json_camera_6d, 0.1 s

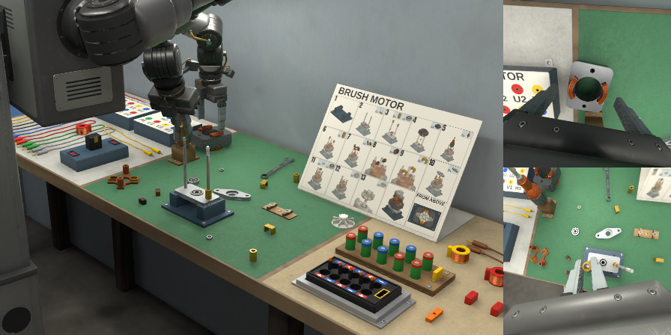R -166 -96 1691, 15 67 73, 93 16 -33, 15. L -124 -145 2127, -1 92 40, 58 33 -74, 104. Base. Camera 1678, 1 -92 -40
{"right": {"position": [-0.166, -0.096, 1.691], "rotation": [0.338, -0.727, 0.598, 0.930, 0.159, -0.332], "gripper": 0.015}, "left": {"position": [-0.124, -0.145, 2.127], "rotation": [0.811, -0.222, 0.541, 0.585, 0.329, -0.741], "gripper": 0.104}, "base": [0.000, 0.000, 0.000]}

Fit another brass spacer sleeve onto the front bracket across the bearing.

{"right": {"position": [-0.165, -0.094, 1.695], "rotation": [0.337, -0.728, 0.597, 0.930, 0.158, -0.332], "gripper": 0.012}, "left": {"position": [-0.124, -0.145, 2.127], "rotation": [0.811, -0.222, 0.541, 0.585, 0.329, -0.741], "gripper": 0.104}, "base": [0.000, 0.000, 0.000]}
